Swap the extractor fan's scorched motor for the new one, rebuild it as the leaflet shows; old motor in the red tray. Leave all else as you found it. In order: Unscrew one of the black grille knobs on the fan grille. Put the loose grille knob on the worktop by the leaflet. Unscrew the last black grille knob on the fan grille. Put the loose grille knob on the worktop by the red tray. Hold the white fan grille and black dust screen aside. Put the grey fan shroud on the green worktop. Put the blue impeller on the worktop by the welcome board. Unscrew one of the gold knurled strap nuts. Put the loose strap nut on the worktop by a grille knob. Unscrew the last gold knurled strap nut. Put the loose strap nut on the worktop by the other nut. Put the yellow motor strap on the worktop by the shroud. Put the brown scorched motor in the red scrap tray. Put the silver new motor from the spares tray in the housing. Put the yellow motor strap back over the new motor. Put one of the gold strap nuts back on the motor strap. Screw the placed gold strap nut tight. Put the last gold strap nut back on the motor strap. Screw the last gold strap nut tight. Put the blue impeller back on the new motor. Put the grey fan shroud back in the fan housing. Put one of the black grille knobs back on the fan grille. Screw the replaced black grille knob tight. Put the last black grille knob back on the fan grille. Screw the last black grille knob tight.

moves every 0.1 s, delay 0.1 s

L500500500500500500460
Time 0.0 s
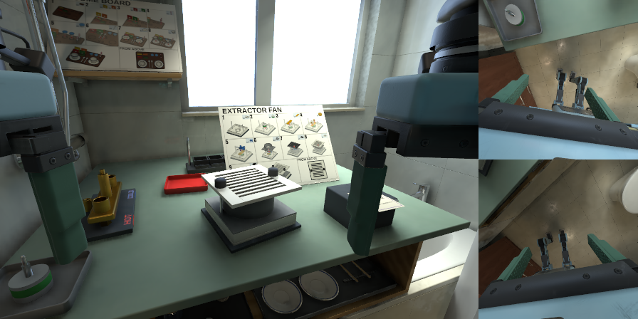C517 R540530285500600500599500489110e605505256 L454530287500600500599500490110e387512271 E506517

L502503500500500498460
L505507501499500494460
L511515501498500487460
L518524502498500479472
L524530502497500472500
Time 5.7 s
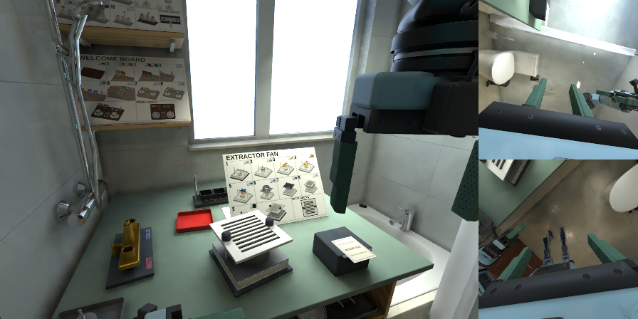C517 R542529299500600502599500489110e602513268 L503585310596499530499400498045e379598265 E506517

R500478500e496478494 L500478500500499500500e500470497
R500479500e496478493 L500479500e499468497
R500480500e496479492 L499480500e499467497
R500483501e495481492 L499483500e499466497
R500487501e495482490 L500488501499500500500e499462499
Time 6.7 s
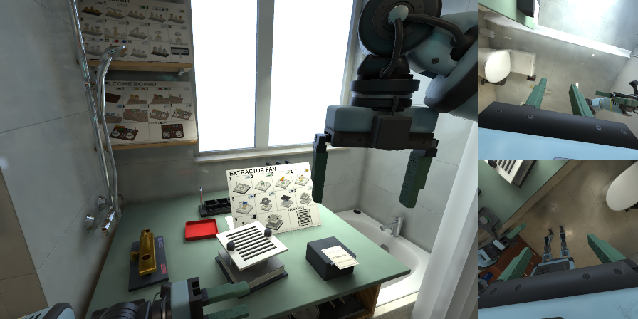C517 R544537319500600500599500489110e600518280 L505593328595500530500400500045e381589282 E506517

hold
L500498500
B501500502
R500499500 B505498509
Le500504498 B511495520
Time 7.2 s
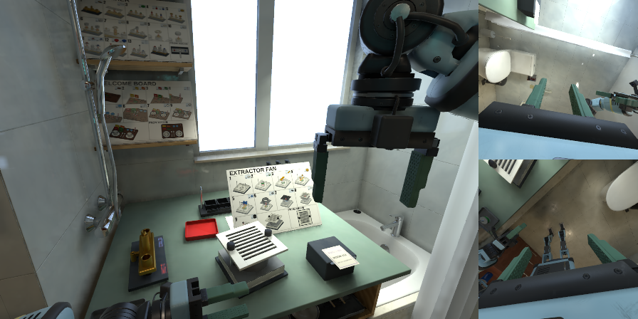C517 R544537318500600501599500489110e600518280 L505593328595500530500400500045e380588282 E506517

B518492532
B525490543
B531489552
B536487561
B540486568
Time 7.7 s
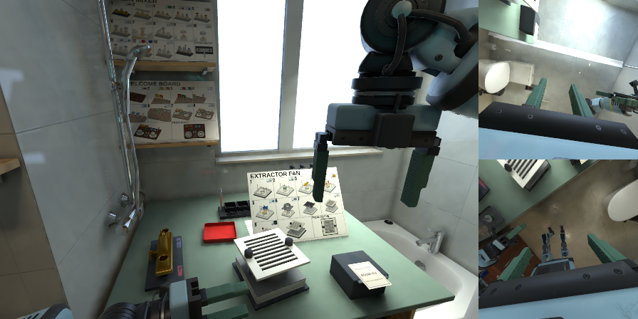C517 R544536318500600501599500489110e600518280 L505592328595500530500400500045e380589282 E506517

B543485574
B545484577
B546484578
B545485578
B544485575
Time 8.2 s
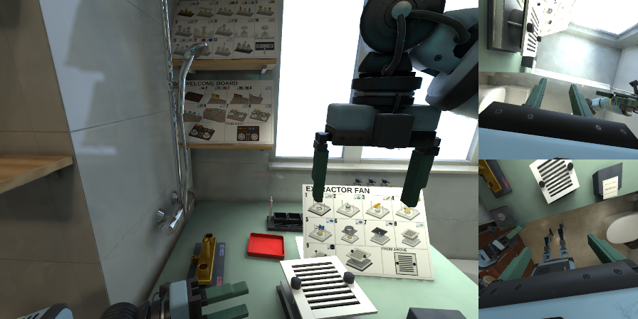C517 R544536318500600501599500489110e600517280 L505592328595500530500400500045e380589281 E506517

B542485572
B538486566
B533488558
B528490549
B523492539
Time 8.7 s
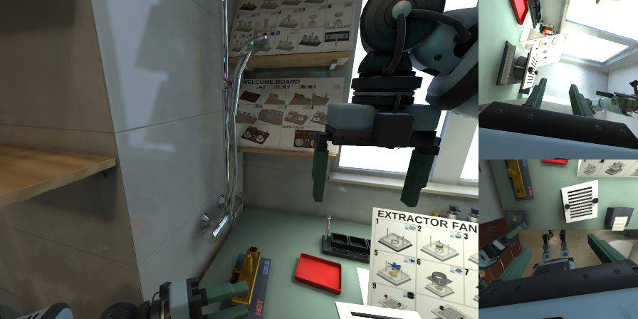C517 R544536318500600500599500489110e600517279 L505592327596500530500400500045e380589281 E506517

R499499498500500500500 B516494528
B509496516
hold
R499499498
hold
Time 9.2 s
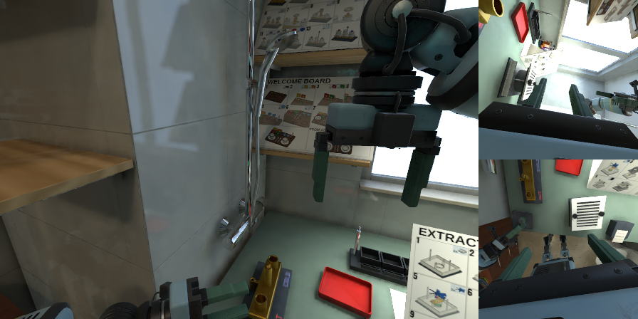C517 R544536318500600500599500489110e600517279 L505592327596500530500400500045e380589281 E506517

hold
hold
hold
hold
hold
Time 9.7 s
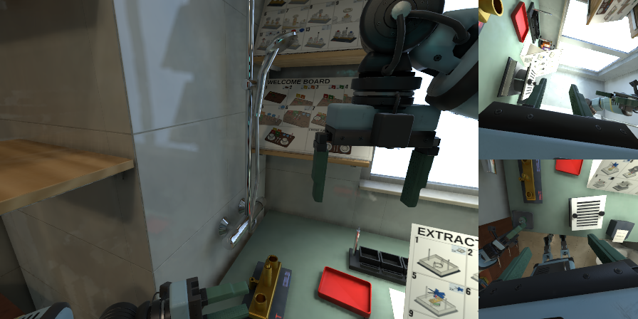C517 R544536318500600500599500489110e600518279 L505592327596500530500400500045e380588282 E506517

R500500500 E495503
E475514
E443532
E409552
E385566
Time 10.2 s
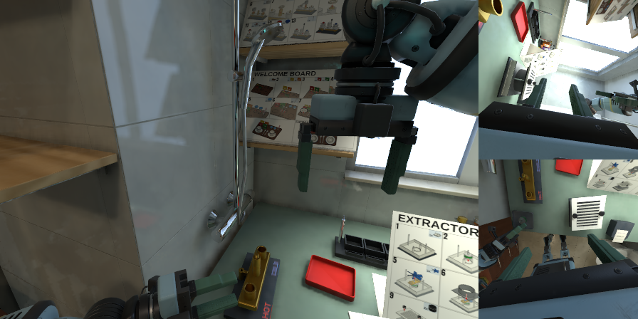C520 R535535322500600500600500498110e595516288 L496591328593500538500400500045e376587271 E501520

E375572
E383567
E407553
E442533
hold
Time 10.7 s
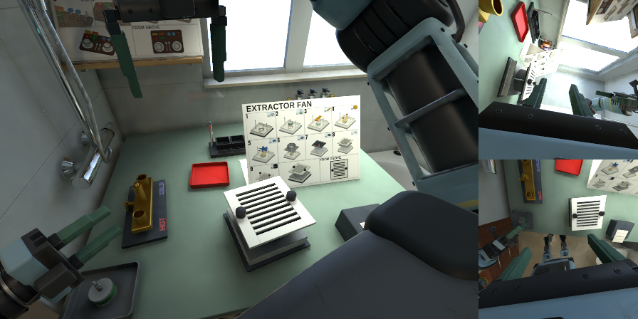C540 R475527327500600500584500555110e543508333 L439583309555500584500400500045e372579194 E467540

hold
hold
hold
hold
hold
R502503501500506500460e506496499
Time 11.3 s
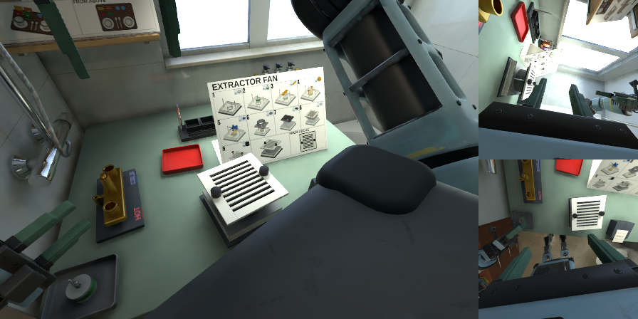C543 R466526324500600500578500563110e533507337 L431582303546500589500400500045e377578182 E461543

R505507503500514500460e514491498 Le500501500
R510512505500525500460e524483495
R514518507500536500460e529483495
R517521509500544500461e529490498
R518525511499548500500e526500503
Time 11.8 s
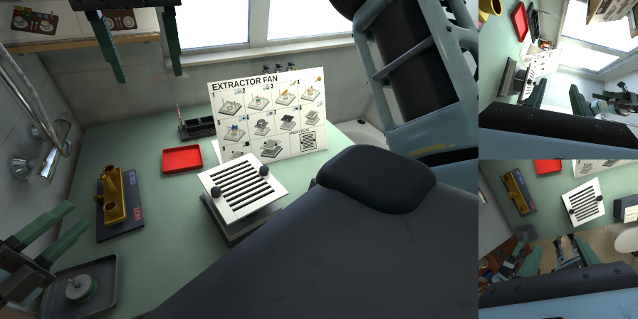C543 R470532327500600501597500523057e542501336 L431582303546500589500400500045e376577182 E461543

R519525511500549500500e525503503
R519524510500551500500e525503503
R519524510500550500500e523503502
R519525510500550500500e522504502 Le500499500
R519524510500551500500e522506502
